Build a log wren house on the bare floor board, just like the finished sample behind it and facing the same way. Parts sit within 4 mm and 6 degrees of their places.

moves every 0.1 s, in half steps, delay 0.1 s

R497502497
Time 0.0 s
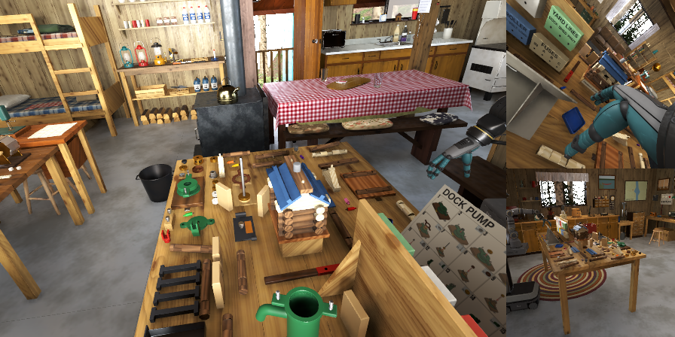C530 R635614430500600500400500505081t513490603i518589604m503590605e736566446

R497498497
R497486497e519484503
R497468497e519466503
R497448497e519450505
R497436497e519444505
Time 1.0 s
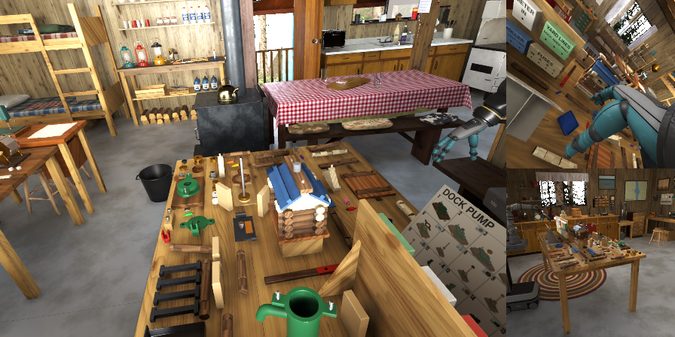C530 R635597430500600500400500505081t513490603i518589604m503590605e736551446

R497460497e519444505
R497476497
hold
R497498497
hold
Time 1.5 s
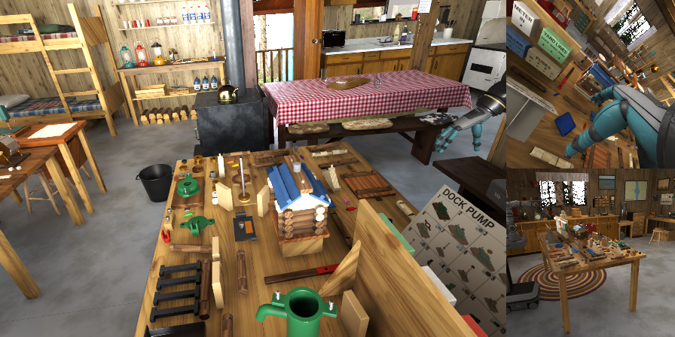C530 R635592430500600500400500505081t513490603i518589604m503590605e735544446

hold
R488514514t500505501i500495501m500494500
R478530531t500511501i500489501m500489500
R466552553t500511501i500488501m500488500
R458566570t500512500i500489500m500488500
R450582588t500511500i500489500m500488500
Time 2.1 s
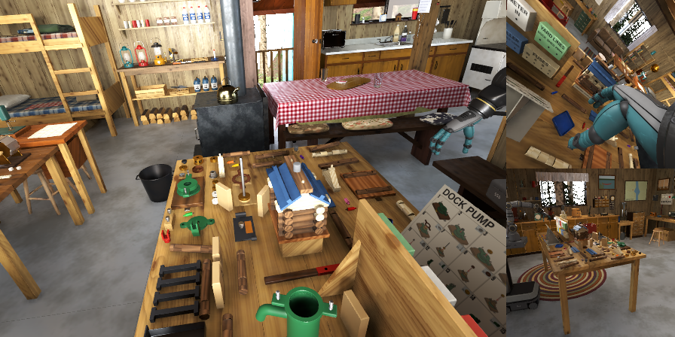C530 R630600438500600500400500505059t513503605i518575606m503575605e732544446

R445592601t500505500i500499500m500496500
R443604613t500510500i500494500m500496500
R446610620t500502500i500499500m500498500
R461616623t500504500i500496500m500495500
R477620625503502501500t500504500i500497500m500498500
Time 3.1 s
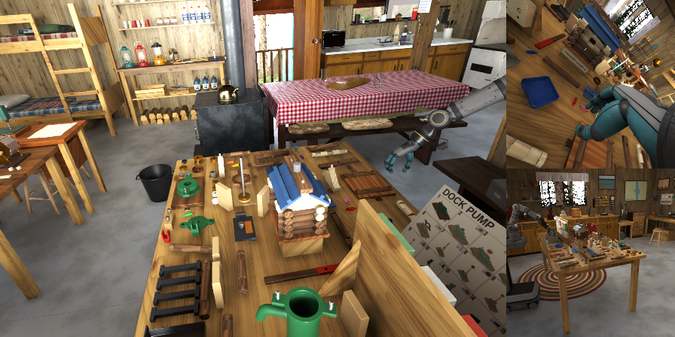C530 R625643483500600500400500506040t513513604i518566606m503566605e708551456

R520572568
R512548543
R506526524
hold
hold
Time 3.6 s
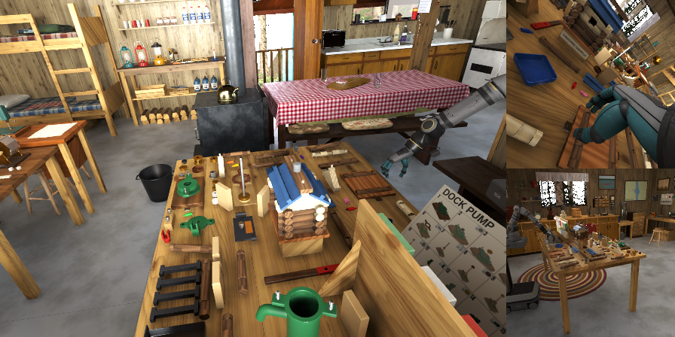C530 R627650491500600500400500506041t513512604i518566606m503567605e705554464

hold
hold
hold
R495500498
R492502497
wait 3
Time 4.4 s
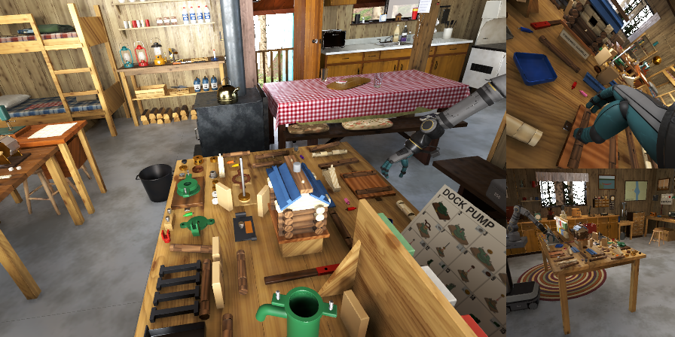C530 R627650491500600500400500506041t513512604i518566606m503567605e705554464

hold
B503501502
B511506507
R494502496 B524513515
B538520524
B548526530
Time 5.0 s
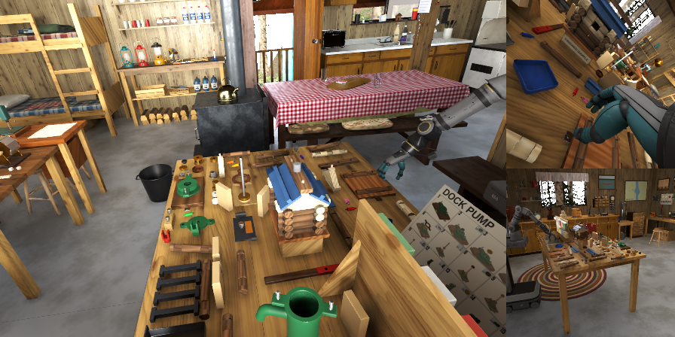C530 R617650481500600500400500502041t513512604i518566606m503567605e695554458

B553529534
B554530535
B551528533
B544524528
B533517521
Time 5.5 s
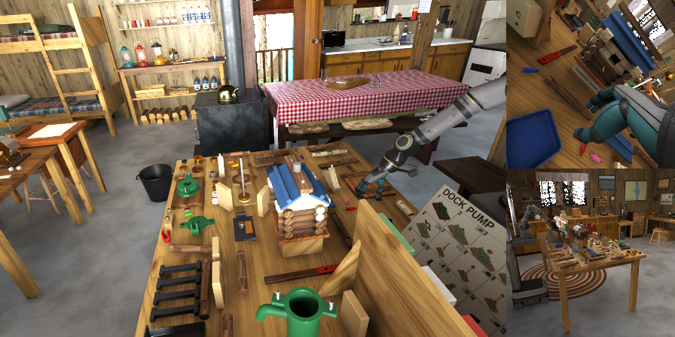C530 R587651452500600500400500491041t513512604i518566606m503567605e668554438

B520510513
hold
hold
hold
hold
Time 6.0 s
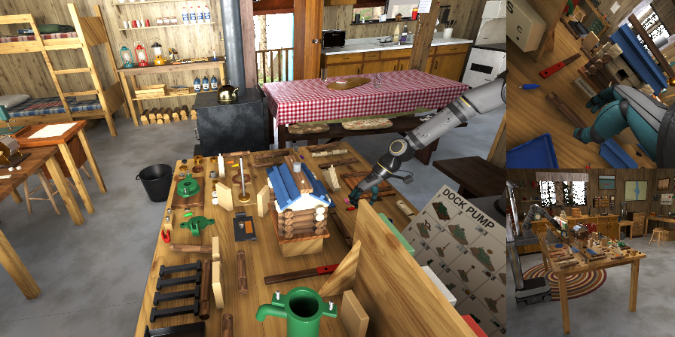C530 R582650446500600500401500488041t513512604i518566606m503567605e663554434

hold
hold
hold
R485514500
R470528502
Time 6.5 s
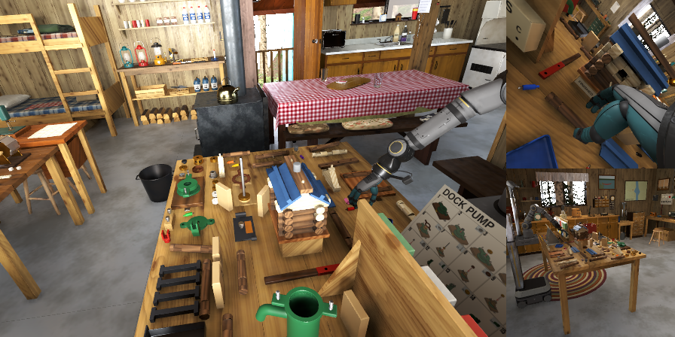C530 R581651446500600500401500488041t513512604i518566606m503567605e663554434

R452544505
R442554507
R440556508
R443554509
R451546508
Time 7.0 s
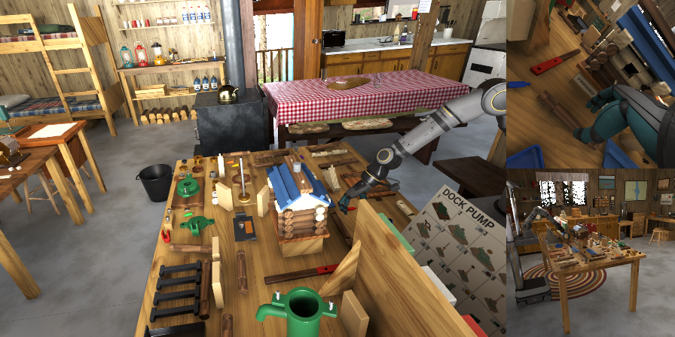C530 R571661448501600500401501488041t513512604i518566606m503567605e653563437

R461536506
R475524502
hold
hold
hold
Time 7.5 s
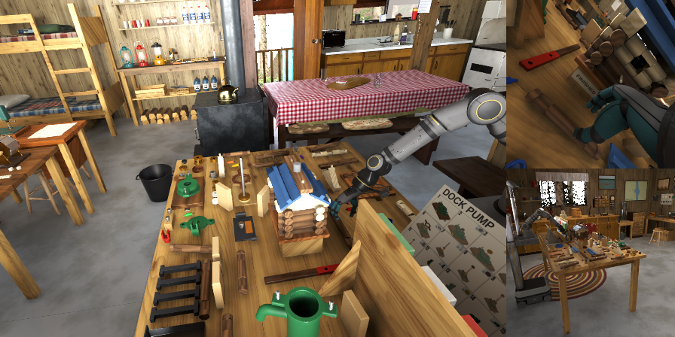C530 R568664449500600500401500488041t513512604i518566606m503567605e648567439

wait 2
R497522497
R497542497
R497564497
R497574497
R497570499
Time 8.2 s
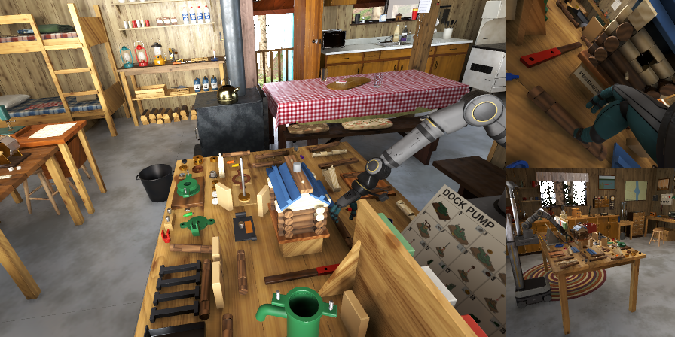C530 R568671449500600500401500488041t513512604i518566606m503567605e646572443

R497558497
R495538498
hold
hold
hold
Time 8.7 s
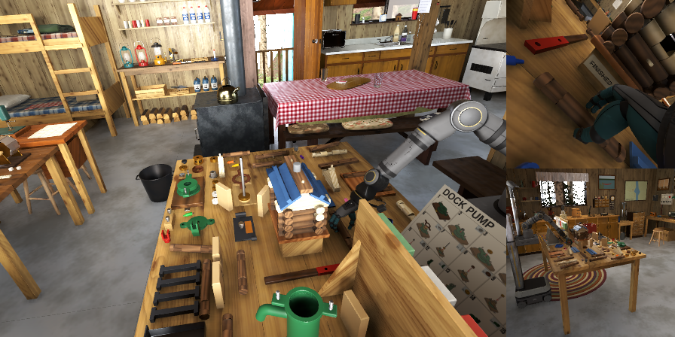C530 R567679449500600500401500488041t513512604i518566606m503567605e645577447

R497504499
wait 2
R497504499
R497508497
R497512497
R495514498
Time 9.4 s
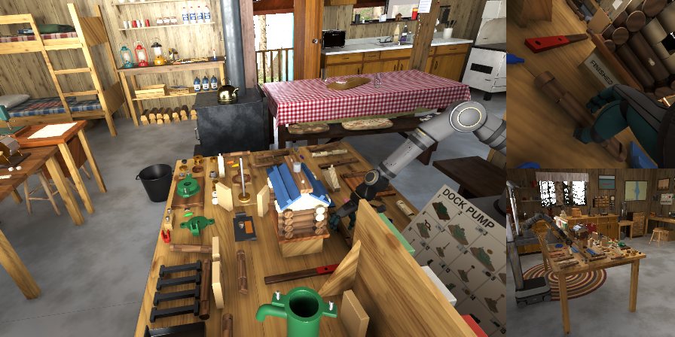C530 R568680449500600500401500488041t513512604i518566606m503567605e645578448

R496514500
R496514500
R496516500
R497516499
R497502497
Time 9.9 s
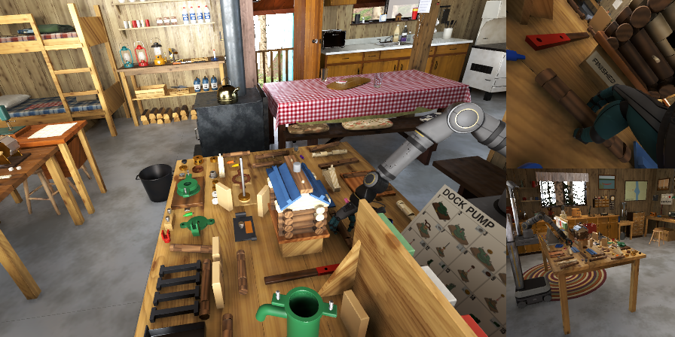C530 R568682449500600500401500488041t513512604i518566606m504566605e645579450

Ri500501500
hold
hold
Ri500501500
hold
R496500500
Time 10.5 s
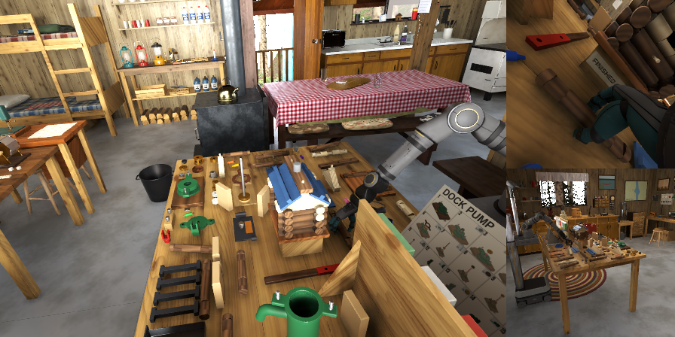C530 R568682449500600500401500488042t513512604i518567605m504567605e645579449

R496494500
R496490500
hold
hold
hold
hold
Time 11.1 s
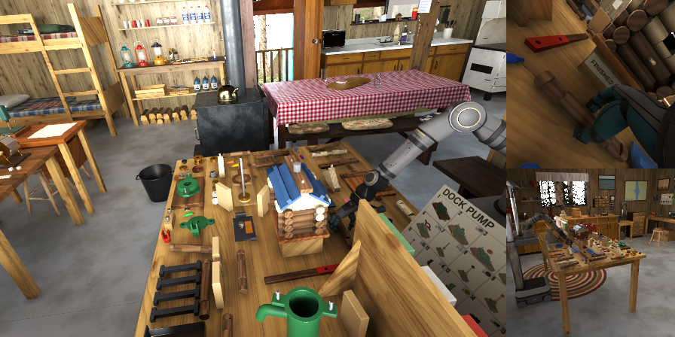C530 R568680449500600500401500488042t513512604i518567605m504567605e645578448

Rt500504500i500496500m500496500
Rt500505500i500495500m500495500
Rt500505500i500495500m500495500
Rt500504500i500494500m500495500
Rt500504500i500494500m500495500
Rt500504500i500494500m500495500
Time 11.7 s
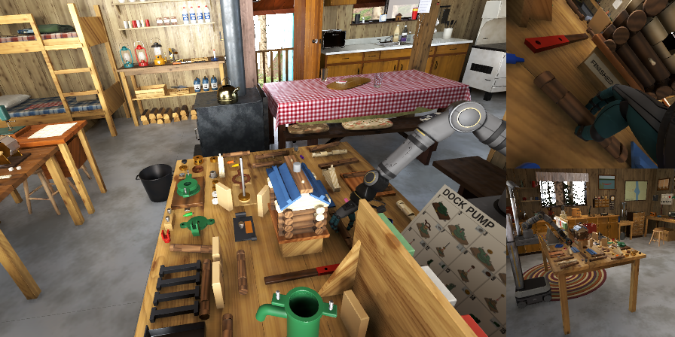C530 R568680449500600500401500488029t513518605i518559606m504559605e645578448

Rt500504500i500494500m500495500
Rt500504500i500496500m500495500
Rt500502499i500498499m500499499
R497502497t500508498i500495498m500498499
Rt501514496i500492497m500497498
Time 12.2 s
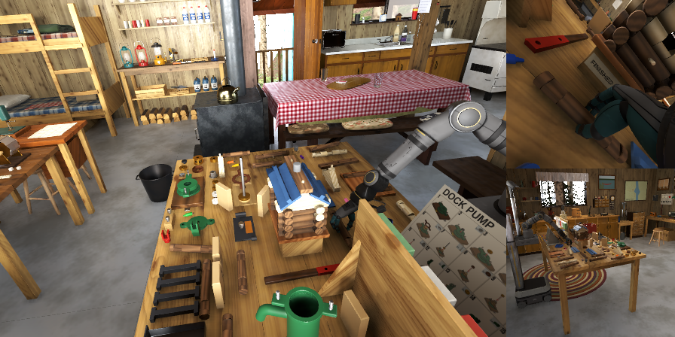C530 R568680449500600500401500488024t513519604i518556605m504556605e645578448

Rt501516496i499490497m500496498
R495494498m500495498
R496474500
R496450500
R499422503
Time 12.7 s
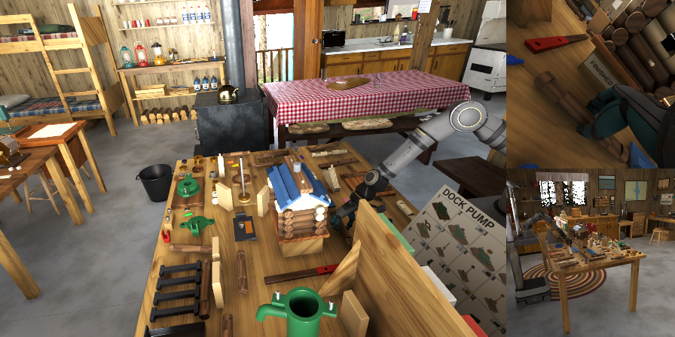C530 R567677449500600500401500488022t513521604i517555605m503556605e646575446

R504404516
R519398544
R533408579
R550438613
R562468637501498497500
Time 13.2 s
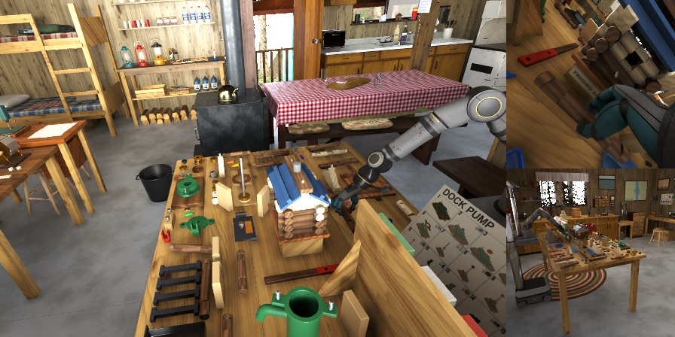C530 R572659459500600500401500488022t513521604i517555605m503556605e653564442

R567488650
R569498653e538504564
R572502654e533514564
R572506654e530522566
R572512654e528534571
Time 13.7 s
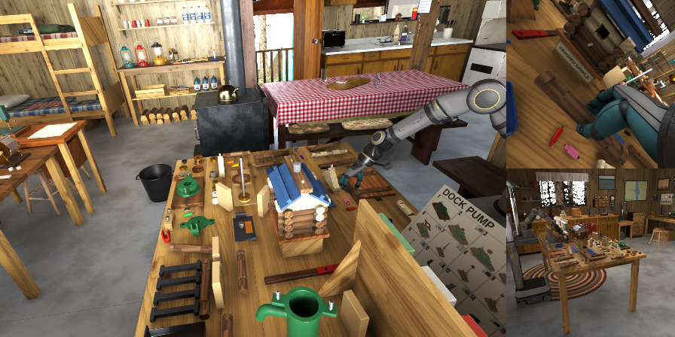C530 R585657486501600500401501487022t513521604i517555605m503556605e659565454

R571518652e525544574
R566524641500498500500e522552573
R560530627
R550536603
R538542580
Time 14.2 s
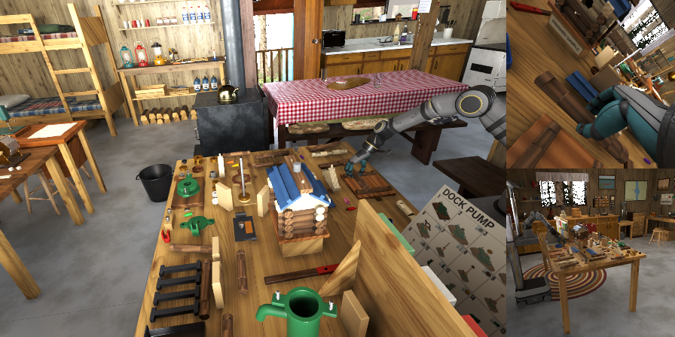C530 R599662516501600500401501486022t513521604i517555605m503556605e662575467

R525546548
R513542525
R503530507
hold
R497508499
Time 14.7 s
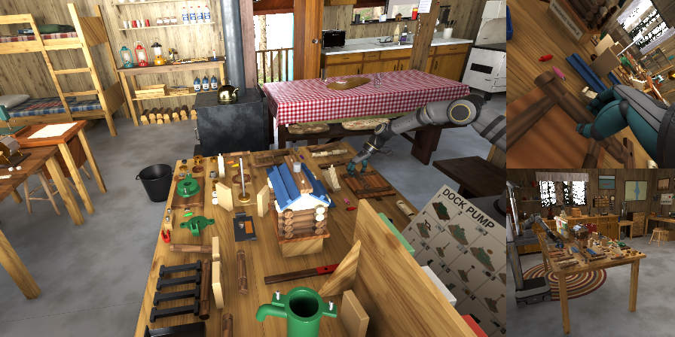C530 R602668523501600500401501486022t513521604i517555605m503556605e663582471

hold
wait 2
R498502496
R498504496
R501514497
R502526499
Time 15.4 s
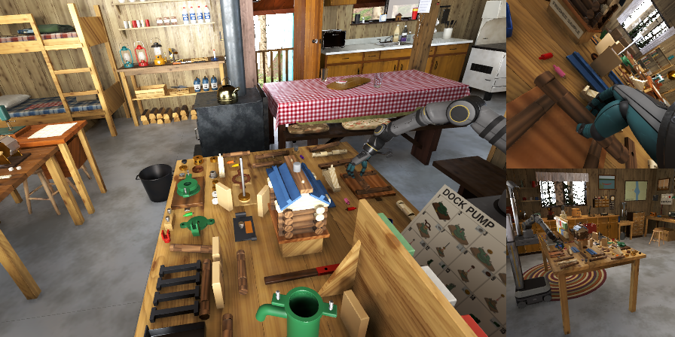C530 R602669523501600500401501486022t513521604i517555605m503556605e663582471

R503532501
R501534502497502499500
R500530500
R499526498
R499520498500500500500
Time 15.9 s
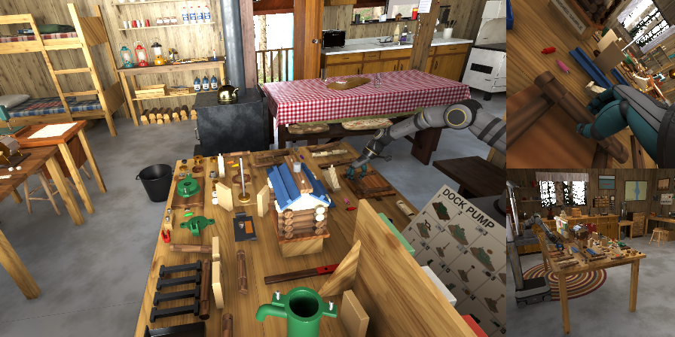C530 R603675523501600499401501487022t513521604i517555605m503556605e662586473

R499516498
R499512498
hold
R498506496
R498504496
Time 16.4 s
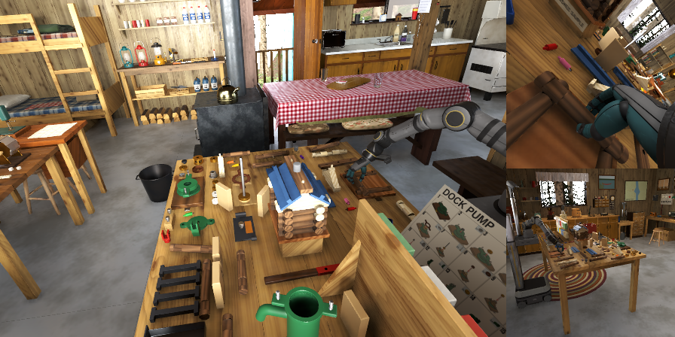C530 R603677523501600499401501487024t512520604i517556606m503556605e662587474

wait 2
Rt500510498i500493499m500497500
Rt500502500i500498500m500499500
Rt500499500i500501500m500501500
Rt500499500i500502500m500502500
Rt500498500i500502500m500502500
Rt500498500i500503500m500503500
Rt500493500i500508500m500507500
Ri500508500m500508500
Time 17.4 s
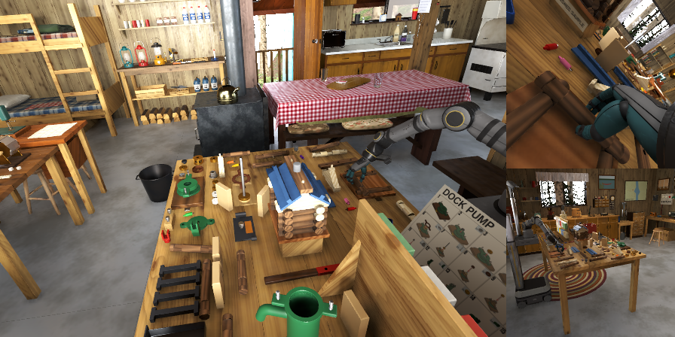C530 R603677523501600499401501487031t512516604i517560606m503560605e662587474

Rt500496500
hold
Ri501501500
hold
R499496498
R498478496
R494456492
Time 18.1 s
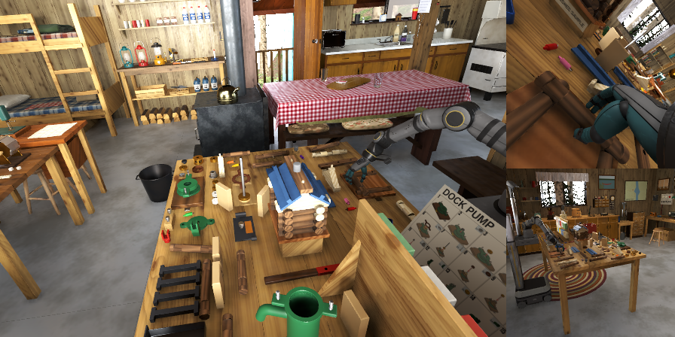C530 R603676523501600499401501487041t512512604i518566606m503566605e662587473

R485438476
R472430453
R455438424
R439450396
R428460376502502499500
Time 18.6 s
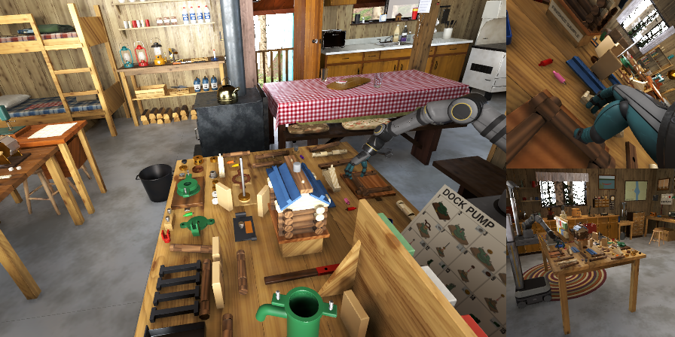C530 R599665516501600499401501487041t512512604i518566606m503566605e662576467

R424466365
R421468360
R419468360
R419470360
R422470366500500500500
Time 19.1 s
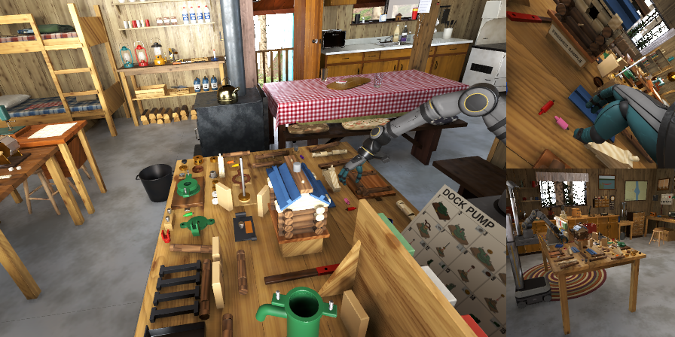C530 R584658490501600500401501488041t512512604i518566606m503566605e657567453

R427474374
R436474388
R444480404500502500500
R455484424
R470490450
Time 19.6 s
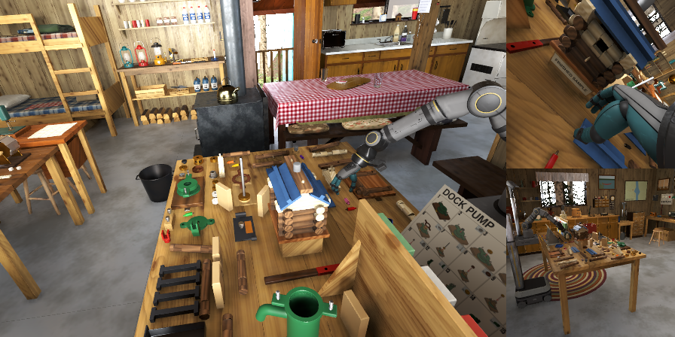C530 R571652468501600500401501489041t512512604i518566606m503566605e653564442

hold
hold
hold
hold
B500499500
B500494500
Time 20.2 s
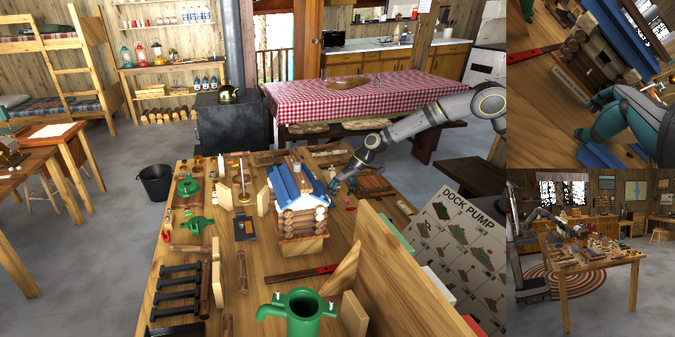C530 R568651463501600500401501489041t512512604i518566606m503566605e653564441

B500484500
B500473500
B500464499
B499455499
B498446500
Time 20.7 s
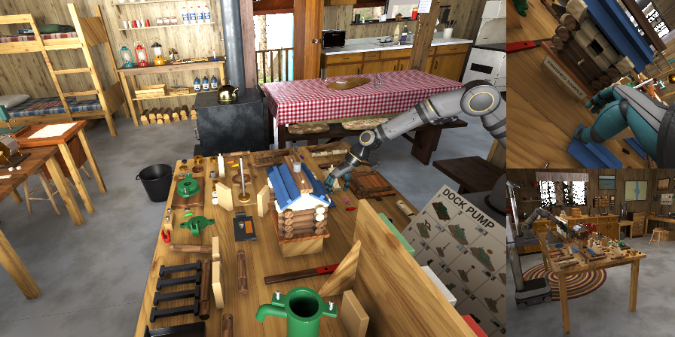C530 R566651477501600500401501489041t512512604i518566606m503566605e651563454

B497438500
B497432500
B498429500
B499427500
B499427499
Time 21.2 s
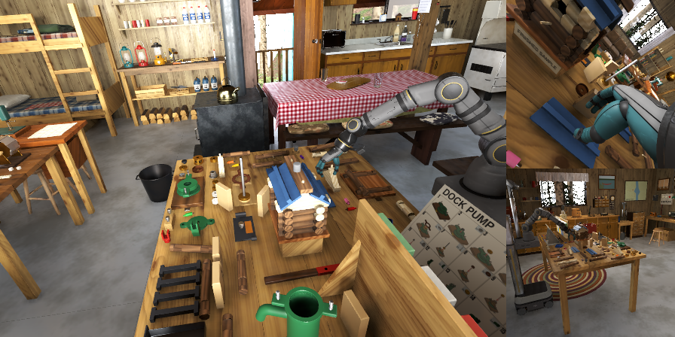C530 R563651508501600500401501489041t512512604i518566606m503566605e647564488

B498427499
B498429500
B499433500
B499439500
B499446500
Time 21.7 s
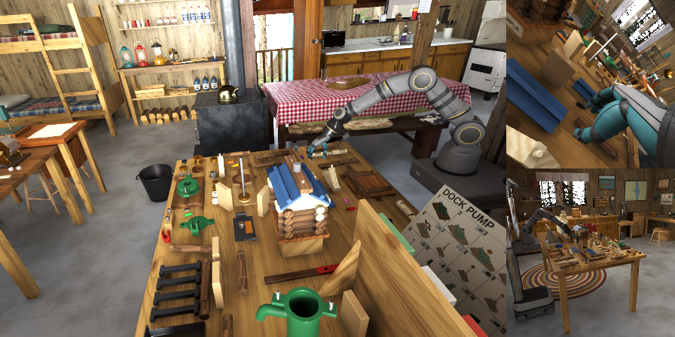C530 R560651544501600500401501489041t512512604i518566606m503566605e644564523

B499453500
B500462500
B500472500
B499482499
B499492499
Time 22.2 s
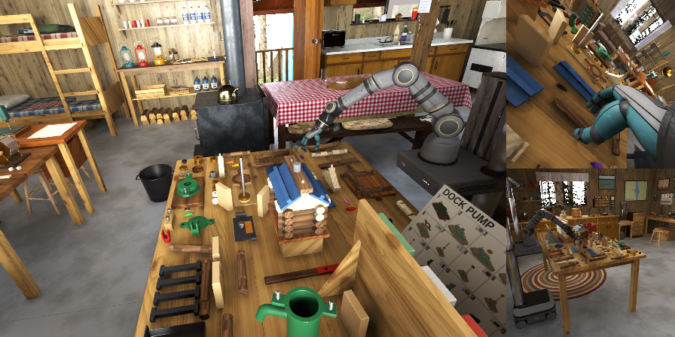C530 R557651565501600500401501490041t512512604i518566606m503566605e643563542

hold
hold
hold
hold
R486512504
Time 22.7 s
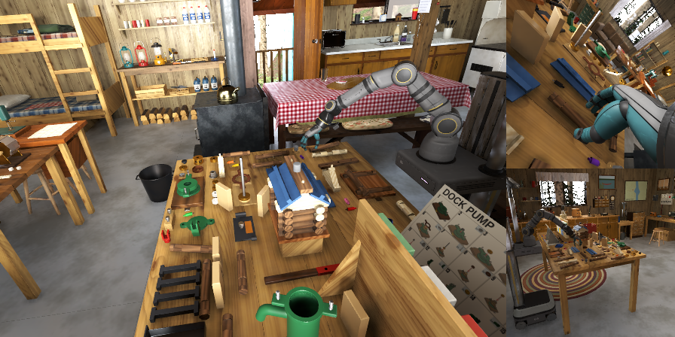C530 R557651565501600500401501490041t512512604i518566606m503566605e643563543

R473524507
R456540514
R446550516
R444552517
R446550516
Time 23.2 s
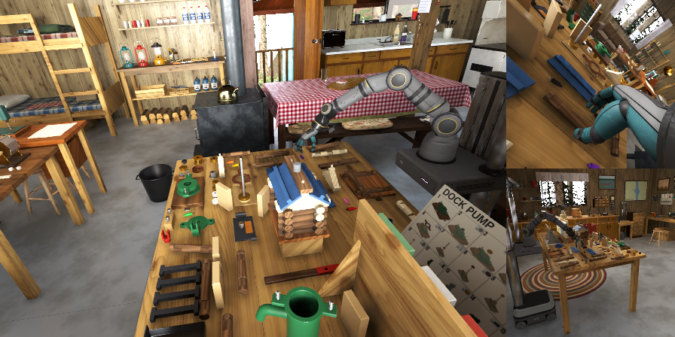C530 R551657567501600500401501490041t512512604i518566606m503566605e636572545

R453542513501498502500
R465532510
R479520507
hold
hold
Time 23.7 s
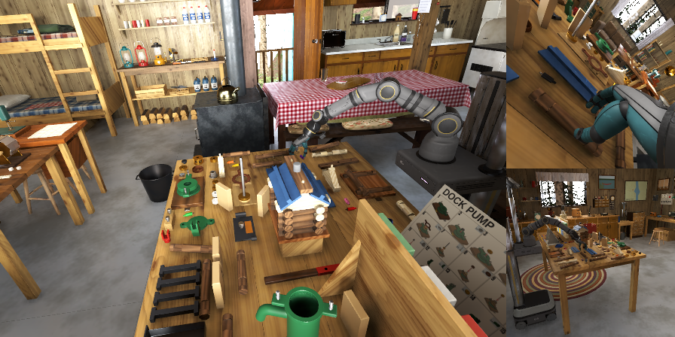C530 R543665569501600500401501489041t512512604i518566606m503566605e631581546

R498500501
hold
hold
R497520499
R495540498498498501500
R493562499
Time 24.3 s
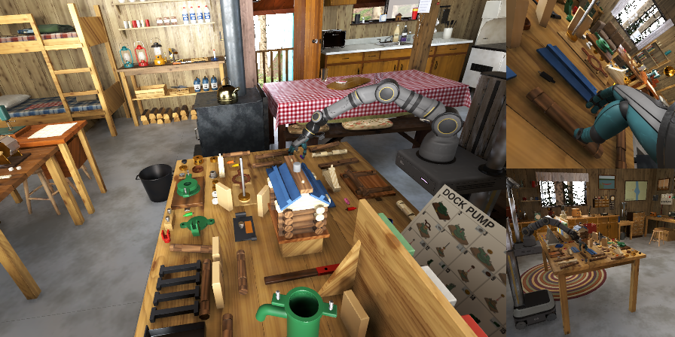C530 R542667569500600500401500489041t512512604i518566606m503566605e630582547

R493572499
R496568500
R497556499
R500536500
hold
